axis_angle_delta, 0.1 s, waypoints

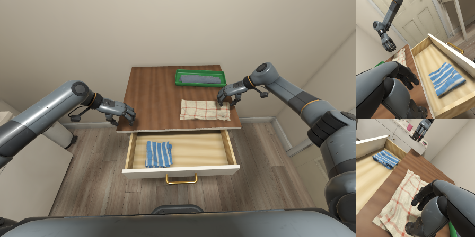R 626 -273 873, 2 4 -100, 14 99 4, 36, tips 17 20 123, 26 73 124, 6 73 124, -15 73 121. L 498 234 903, 1 -5 -100, -9 99 -5, 50, tips 17 -14 123, 27 -80 125, 6 -80 124, -16 -80 121. Base. Head -2 54. Camera 123 -2 1440, 59 -2 -81, -3 -100 0

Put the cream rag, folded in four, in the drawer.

right position: 0.0 0.2 -0.1; rotation: 0.47 -0.36 -0.81 0.6; gripper: 4.6; thumb: 0.0 -0.7 0.0; index: 0.0 0.7 0.0; middle: 0.0 0.7 0.0; ring: 0.0 0.6 0.0
left position: 0.0 -0.1 0.0; rotation: 0.97 0.21 0.12 0.3; gripper: 5.0; thumb: 0.0 -0.1 0.0; index: 0.0 0.1 0.0; middle: 0.0 0.1 0.0; ring: 0.0 0.1 0.0
base: 0.0 0.0 0.0
head: -0.1 0.0
